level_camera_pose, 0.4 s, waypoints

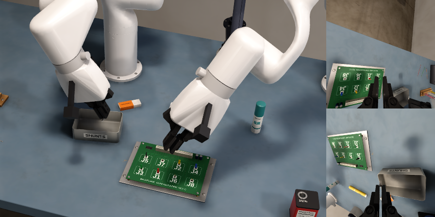R -113 881 995, 41 91 2, -88 38 29, 4. L 60 840 848, -52 81 -25, -85 -52 8, 8. Camera 996, 3 66 75, 100 -4 0
R472720499541591502412538529004 L515710462448581475415448508008

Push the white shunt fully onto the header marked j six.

R484720481567574497437554444000 L515710462448581475415448508009
